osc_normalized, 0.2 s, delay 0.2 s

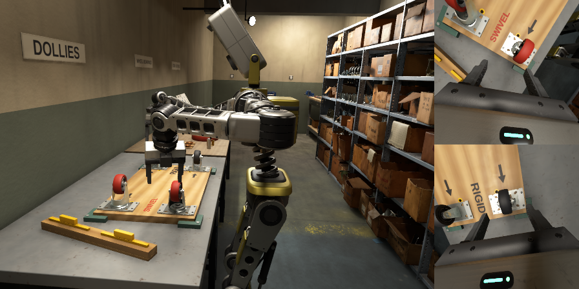R 480 -212 151, 1 31 -95, 100 -1 0, 80. L 307 344 162, 11 -36 -93, -96 -29 0, 78. Base. Camera 98 1209 470, 6 -97 -22, -100 -7 3

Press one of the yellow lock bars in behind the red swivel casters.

[0.000, -0.034, 0.097, 0.000, 0.000, 0.000, -0.45, 0.059, 0.122, -0.050, 0.020, 0.017, 0.218, -0.42, 0.000, 0.000, 0.000]
